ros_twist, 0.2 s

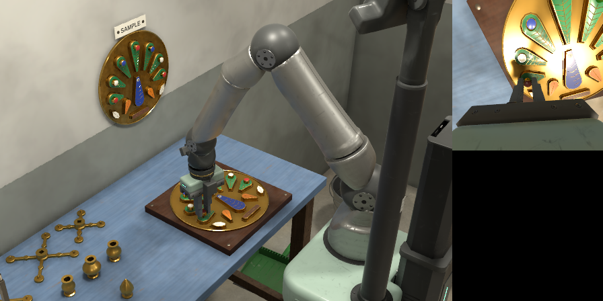R 454 75 60, 0 0 -100, -27 -96 0, 16. Camera -382 1093 1124, 50 -67 -55, -80 -60 0

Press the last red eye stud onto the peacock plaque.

twist: {linear: {x: 0.000, y: 0.000, z: -0.016}, angular: {x: 0.00, y: 0.00, z: 0.00}}
gripper: {position: 0.000}
